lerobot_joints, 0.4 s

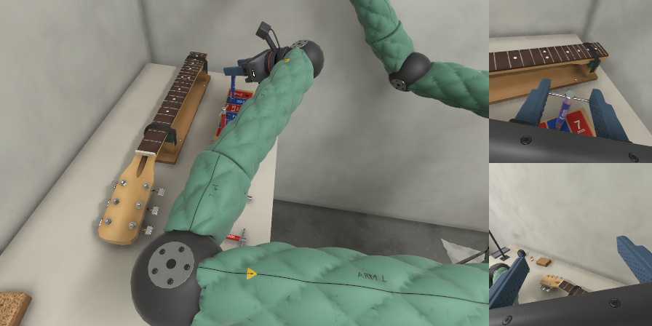R joints 76 2 -32 78 -85 62 -28, 879 210 459, 5 100 -7, 100 -6 -1, 110. L joints 81 51 -78 117 23 -85 -100, 866 253 150, 87 24 -42, 26 -96 0, 49. Torso joints 482. Camera 323 673 527, 50 -45 -74, -61 -79 8
{"right_j1.pos": 75.5, "right_j2.pos": 2.3, "right_j3.pos": -31.5, "right_j4.pos": 77.5, "right_j5.pos": -85.2, "right_j6.pos": 61.8, "right_j7.pos": -27.6, "right_grip.pos": 100, "left_j1.pos": 81.4, "left_j2.pos": 50.7, "left_j3.pos": -77.8, "left_j4.pos": 117.5, "left_j5.pos": 23.0, "left_j6.pos": -85.3, "left_j7.pos": -100.4, "left_grip.pos": 45, "t1.pos": 481.8}

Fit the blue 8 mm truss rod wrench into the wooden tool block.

{"right_j1.pos": 75.5, "right_j2.pos": 2.3, "right_j3.pos": -31.5, "right_j4.pos": 77.5, "right_j5.pos": -85.2, "right_j6.pos": 61.8, "right_j7.pos": -27.6, "right_grip.pos": 100, "left_j1.pos": 80.6, "left_j2.pos": 50.7, "left_j3.pos": -78.2, "left_j4.pos": 117.5, "left_j5.pos": 22.1, "left_j6.pos": -84.9, "left_j7.pos": -99.9, "left_grip.pos": 36, "t1.pos": 481.9}
